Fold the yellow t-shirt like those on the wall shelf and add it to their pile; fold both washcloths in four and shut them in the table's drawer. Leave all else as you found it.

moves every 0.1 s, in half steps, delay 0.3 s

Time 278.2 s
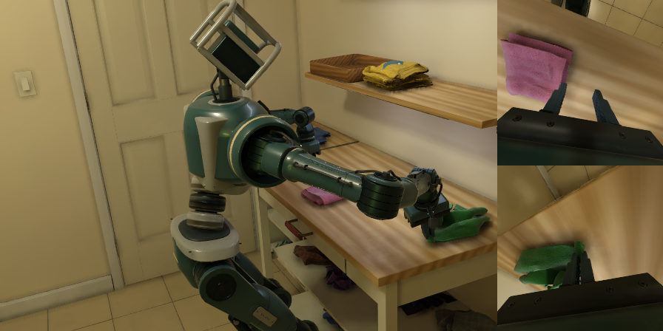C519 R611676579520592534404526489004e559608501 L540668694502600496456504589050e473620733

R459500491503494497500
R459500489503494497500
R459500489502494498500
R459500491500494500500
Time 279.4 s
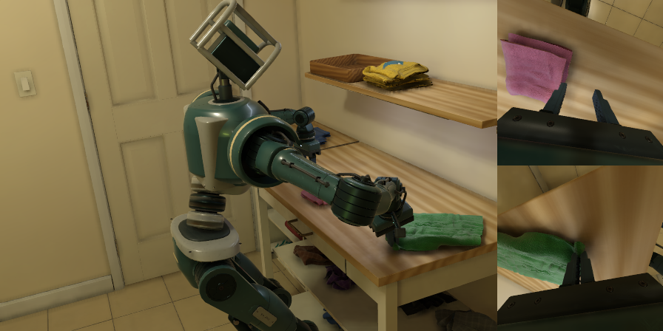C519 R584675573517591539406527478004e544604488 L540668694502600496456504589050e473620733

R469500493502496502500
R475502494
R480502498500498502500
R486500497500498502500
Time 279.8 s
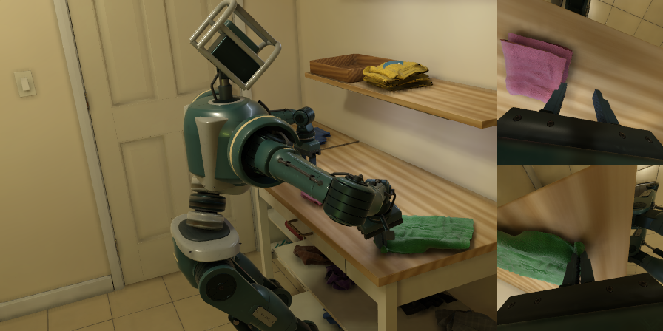C519 R575676571514591539406525476004e540602485 L540668694502600496456504589050e473620733

R492500498500498502500
hold
hold
R500500500
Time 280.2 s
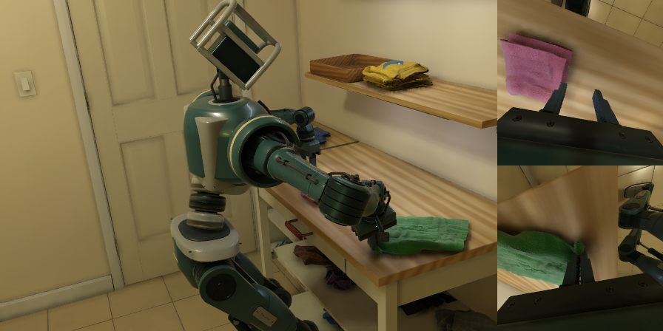C519 R572676570513591539406524475004e537601484 L540668694502600496456504589050e473620733

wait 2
L500498498500502500500
L503498497500504500500
L504498493500508500500
L506496491500512498500
L509494488501516496500
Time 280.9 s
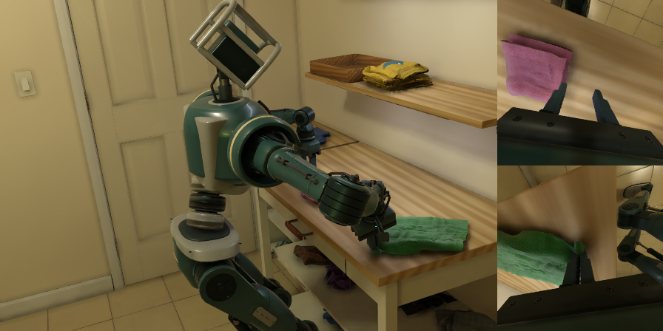C519 R571676570512591539406524474004e537601483 L540668694502600496456504590050e473620733

L512492484503518497500
L513492480503522497500
L515492477501526496497
L518492473501530494500
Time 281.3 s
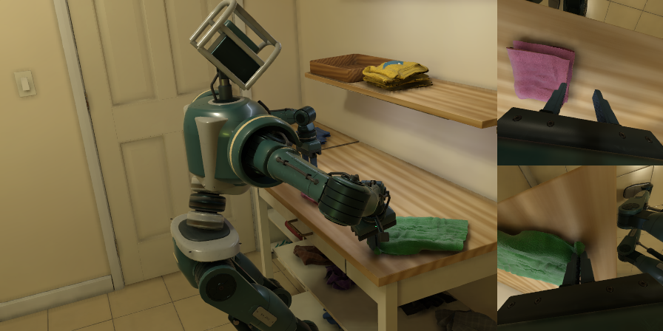C519 R571676570512591539406524474004e537601483 L542667692503600497466504594050e475620733

L521490472501534494497
L521490470501536494500e528498494
L519492467501534494500e530496492
L519494467503534495500
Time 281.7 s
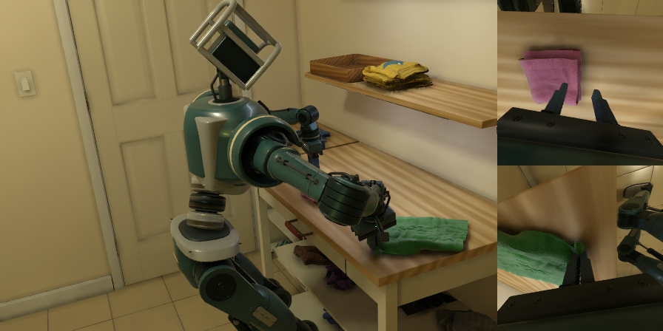C519 R571676570512591539406524474004e537601483 L545665686507600497486504599046e480621731

L521494468504536493497
L521494468502534492500
L522496466501534494500
L524496464501534494500
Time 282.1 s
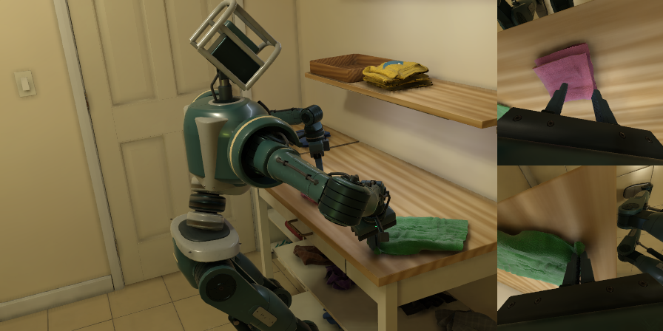C519 R571676570512591539406524474004e537601483 L550663679510599497513502599043e487621729

L524496464501534494500
L522498464501536494500
L522498466501534494497
L522498464502534492500
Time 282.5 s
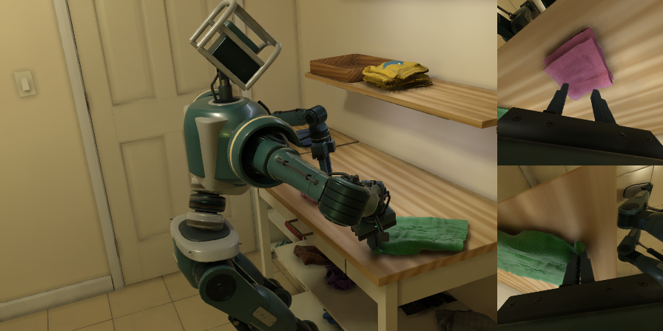C519 R571676570512591539406524474004e537601483 L555662671514599495539499592043e493622726

L522500464501534494500
L525502462499536496500
L525502462498536498500
L525502462498534498500
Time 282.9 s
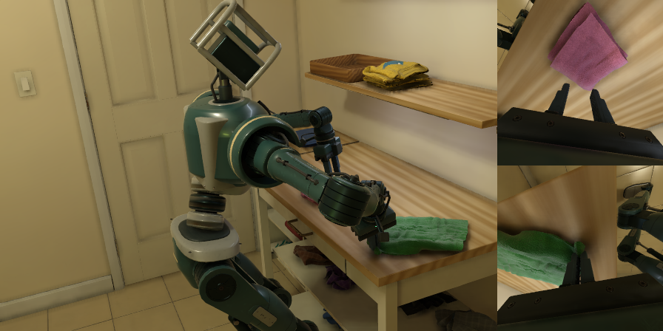C519 R571676570512591539406524474004e537601483 L560662663517598492562496579040e499623723

L525502460497534497497
L525504460497534497500
L525506460498534500500
L525506458498536500500
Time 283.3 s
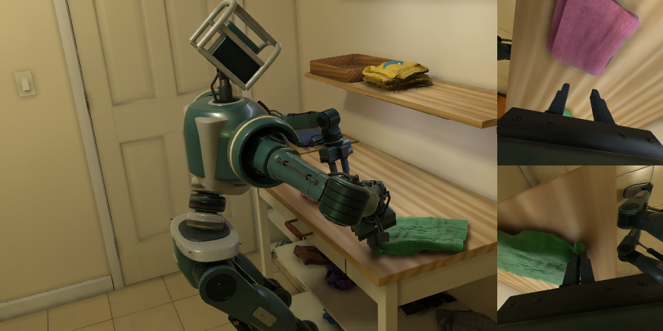C519 R571676570512591539406524474004e537601483 L565662655516598486580495559040e506623718

L525508458497536497500
L525508458497534497500
L526508457497534497497
L528510455498536498500
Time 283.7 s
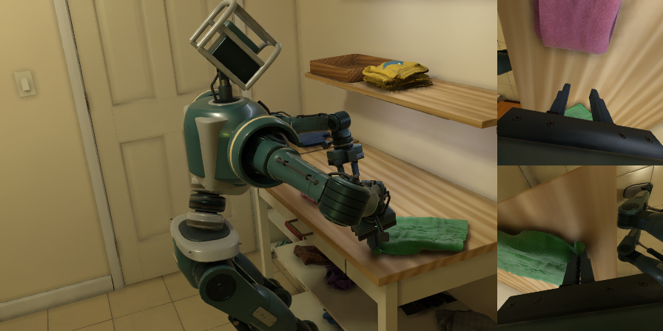C519 R571676570512591539406524474004e537601483 L571663646512597481593495536037e513624712

L528512457498536498500
L528512457497534497500
L528512457497534497500
L525510458498532498500
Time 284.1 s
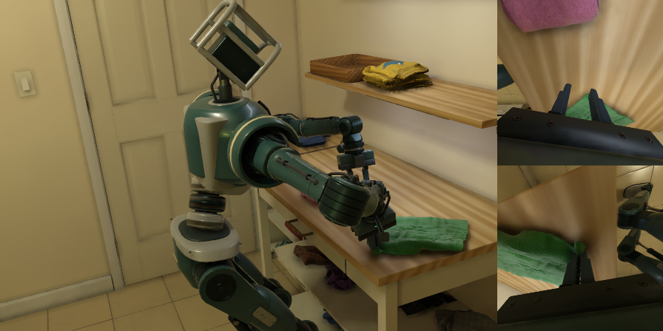C519 R571676570512591539406524474004e537601483 L577665636508597476599494509034e520624705

L523510462498530498500
L519510467498524500500
L518510473498520500497
L515508479498516498497
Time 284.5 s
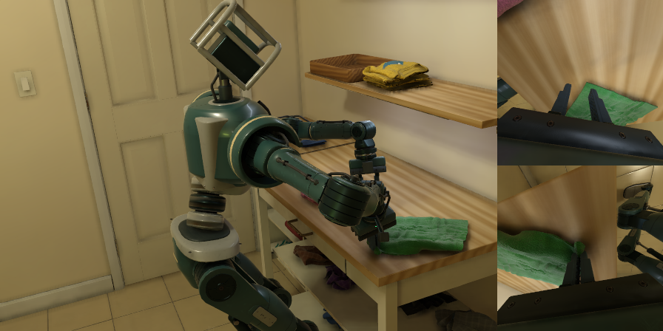C519 R571676570512591539406524474004e537601483 L582668627502596473598493484034e526624695

L510506482498512498500
L507504487500510500500
L506502491500506500500
hold
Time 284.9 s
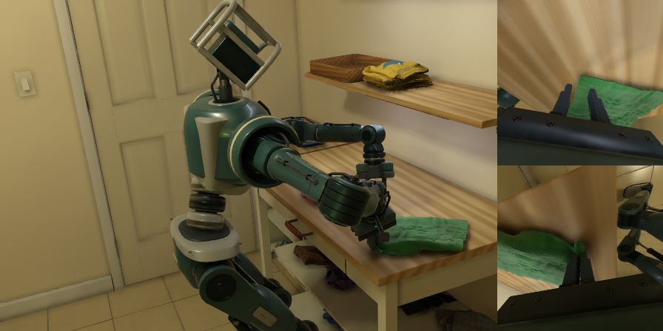C519 R571676570512591539406524474004e537601483 L586670621499596471595492470031e530623688

hold
hold
L500504500
L500510498
L500514498e500500500
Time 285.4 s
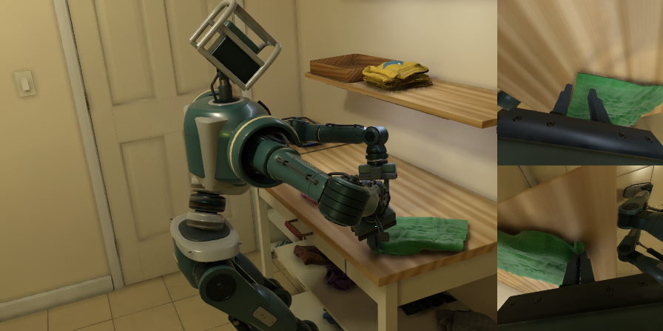C519 R571676570512591539406524474004e537601483 L587670620498596471594492467031e531623685

L502516498
L502518498500500498500
L500520498
L500520498
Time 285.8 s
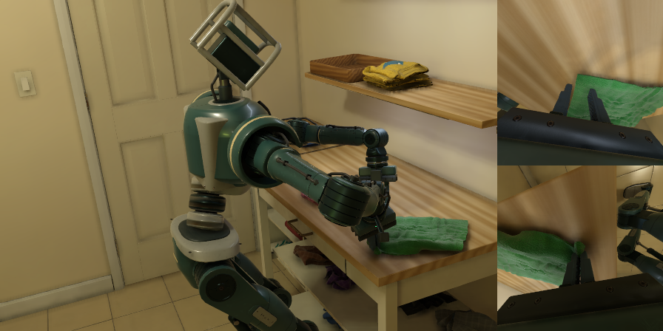C519 R571676570512591539406524474004e537601483 L587673619498596471594492467031e531623685

L502518498
L502516498
L500512498
hold
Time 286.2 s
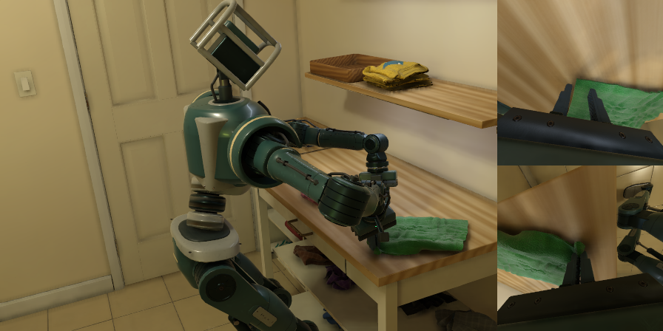C519 R571676570512591539406524474004e537601483 L587677619499596471594491467031e530625684

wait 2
L502500500
L502504500
L500506498
L498506498
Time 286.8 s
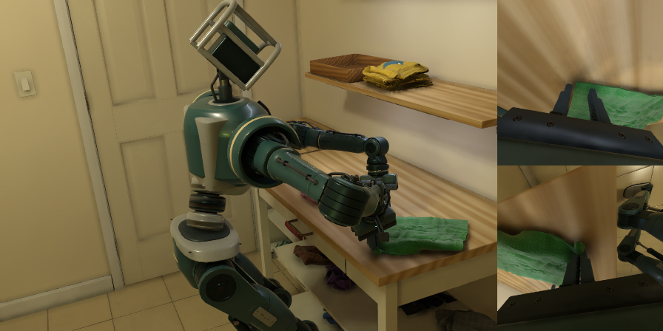C519 R571676570512591539406524474004e537601483 L587679619499596471594491467031e530626683

L498506498
L500506498
L500506498
L500506498
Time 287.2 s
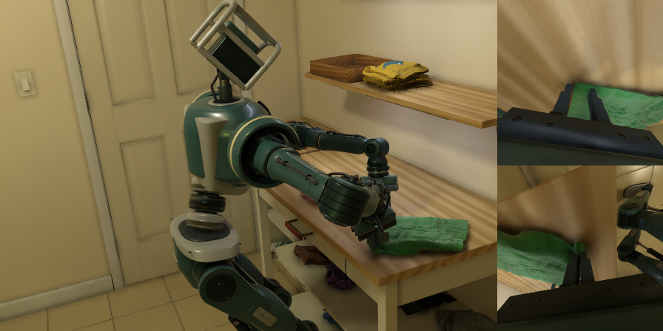C519 R571676570512591539406524474004e537601483 L587680618499596471594491467031e530626683

hold
hold
hold
hold
hold
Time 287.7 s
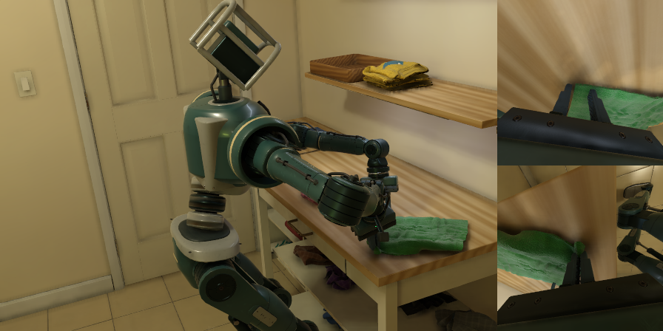C519 R571676570512591539406524474004e537601483 L587681618499596472594491467031e530627683

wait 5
L500504498498500500497
L502504498
L505506497500500500493
hold
L505504497500500500496
L507504497
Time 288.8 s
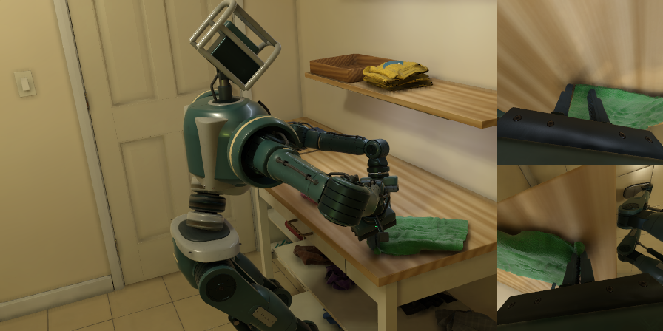C519 R571676570512591539406524474004e537601483 L587681618499596471594491466025e530627683

L504504499500500500494
L504506501
L504506501500498500495
L506506499
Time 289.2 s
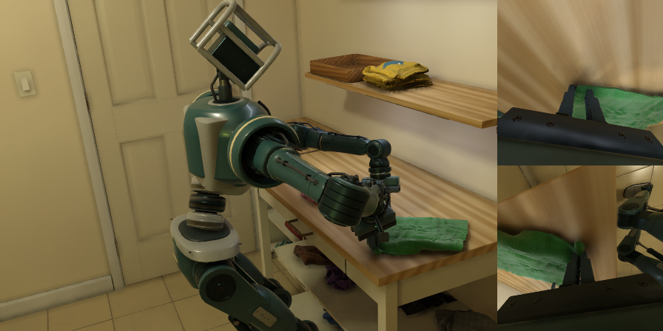C519 R571676570512591539406524474004e537601483 L589681617499596471594491466016e531626681

L504506499500500500497
L504506499
L504506501502500500497
L504506501
